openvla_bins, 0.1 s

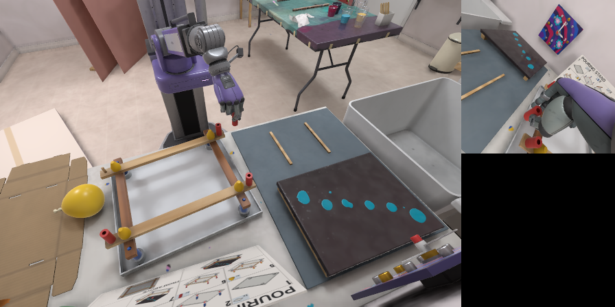R 13 -125 704, 3 65 76, 45 67 -59, 10, tips 15 35 121, 23 60 122, 6 60 122, -8 28 65, -17 31 57. Base. Camera 639, -3 -64 -76

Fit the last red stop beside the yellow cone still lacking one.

111 130 120 128 131 131 0 128 128 128 128 128 128 128 128 128 128 128 128 128 128 128 128 128 128
